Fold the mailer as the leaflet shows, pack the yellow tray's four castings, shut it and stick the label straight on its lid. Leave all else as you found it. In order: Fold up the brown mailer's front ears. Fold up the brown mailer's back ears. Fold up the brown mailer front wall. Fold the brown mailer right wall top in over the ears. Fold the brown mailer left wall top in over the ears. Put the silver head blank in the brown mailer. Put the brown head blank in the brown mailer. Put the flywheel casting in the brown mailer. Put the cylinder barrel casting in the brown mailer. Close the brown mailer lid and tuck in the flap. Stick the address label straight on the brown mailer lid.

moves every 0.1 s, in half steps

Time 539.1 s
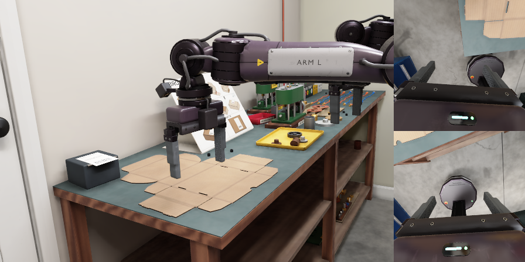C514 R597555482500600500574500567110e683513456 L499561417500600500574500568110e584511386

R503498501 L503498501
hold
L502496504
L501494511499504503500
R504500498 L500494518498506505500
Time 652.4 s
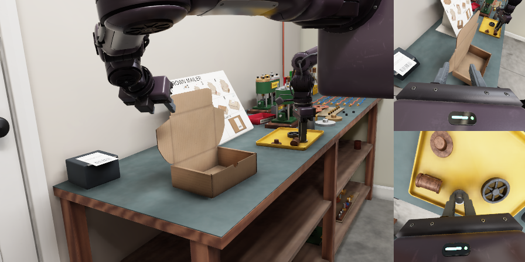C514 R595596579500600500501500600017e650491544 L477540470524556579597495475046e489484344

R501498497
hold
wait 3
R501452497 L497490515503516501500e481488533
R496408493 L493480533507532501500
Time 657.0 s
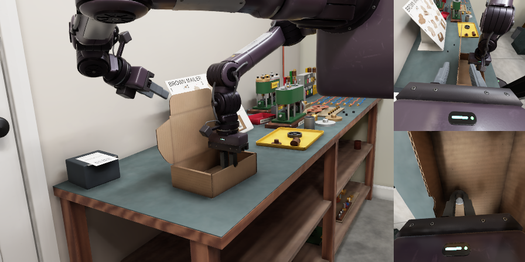C514 R519596494500600500424500565017e573493532 L474532483555550567577500436046e477478368

hold
hold
hold
hold
hold
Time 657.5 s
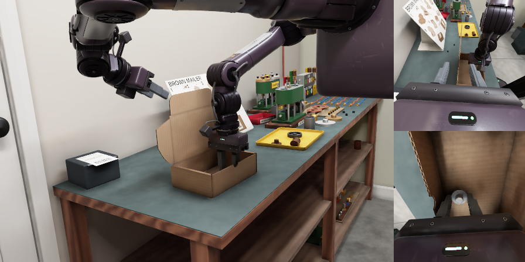C514 R519596494500600500424500565036e573493532 L474532483555550567577500437046e477478368

R503454501
R505410504e509446513
R518408518
R535428536e540446529 Le497500506
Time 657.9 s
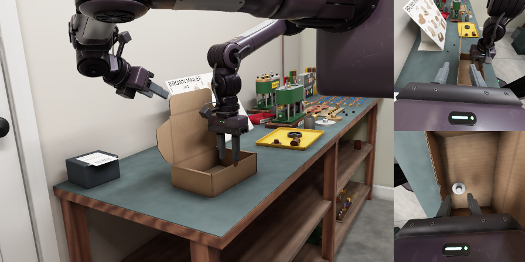C514 R520582496500600500424500565036e576484535 L474532483555550567577500436046e477478368

R551460559500502500500e554452535
R564486575500504500500e572472541
R571498580e580490539
R572500582500504500500e587494536
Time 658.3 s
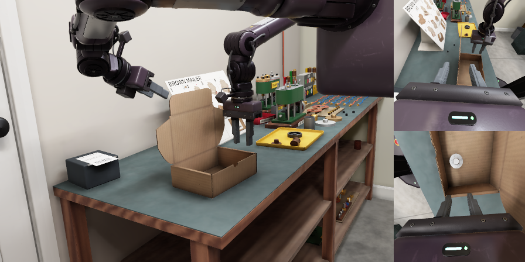C514 R533576511500600500425500566036e592477544 L474532483555550567577500436046e477478369

R569500579e582498527
R566500578500504500500
R562500583
R557502587499502498500
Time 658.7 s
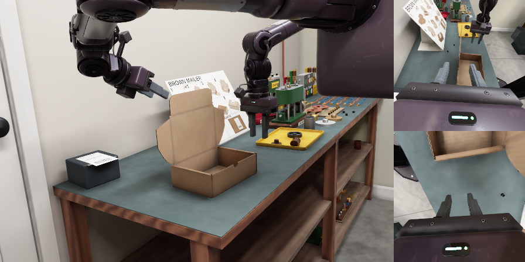C514 R547577529499600500427500569036e612476549 L474532483555550567577500437046e477478368

R551502593
R548504595500502500500
R547504593503504501500
R547502593
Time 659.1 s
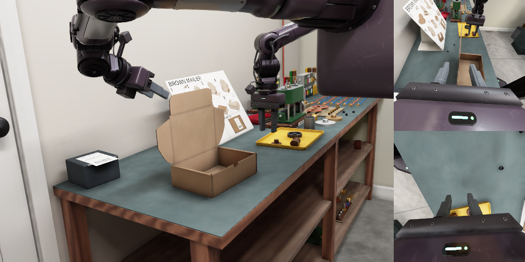C514 R558578551500600500428500570036e626477550 L474532483555550567577500437046e477478368

R546502591500502500500
R545506589500502500500
R538524577502502499500e500504500
R531540558
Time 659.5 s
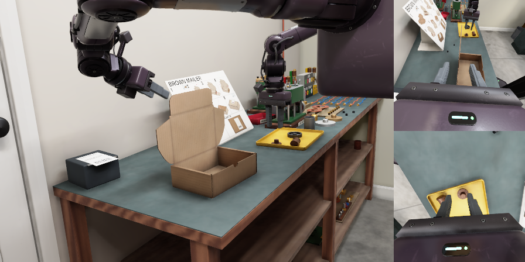C514 R568581570500600499429500571036e631479549 L474532483555550567577500437046e477478368

R517528532
hold
hold
hold
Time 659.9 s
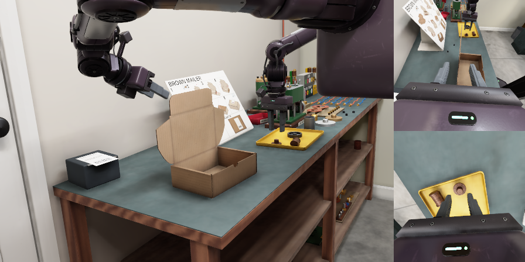C514 R570585574500600500429500571036e631480550 L474532484555550567577500436046e477478368

hold
hold
R499500498
R498500496
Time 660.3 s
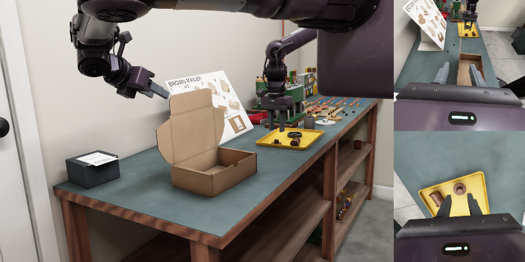C514 R570585574500600500430500571036e631480550 L474532484555550567577500437046e477478368

R500498496
hold
hold
hold
R502534499
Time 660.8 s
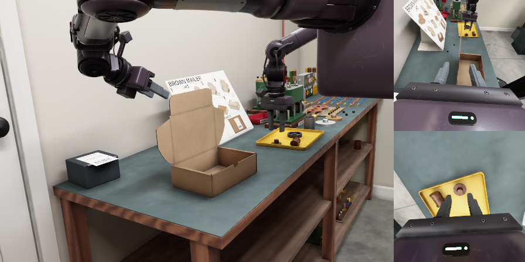C514 R570585574500600500430500571036e631480550 L474532483555550567577500436046e477478368

R499564498500502500500
R499556498
R500530500
R502510499
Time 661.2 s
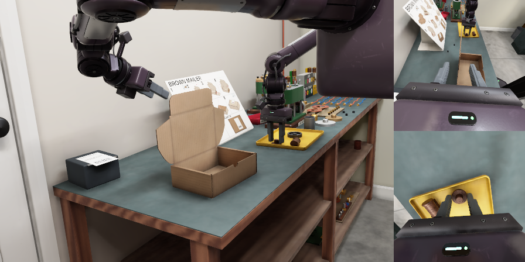C514 R569596574500600500430500572036e627484550 L474532484555550567577500437046e477478368

R503500496
hold
hold
R500498500500500500464
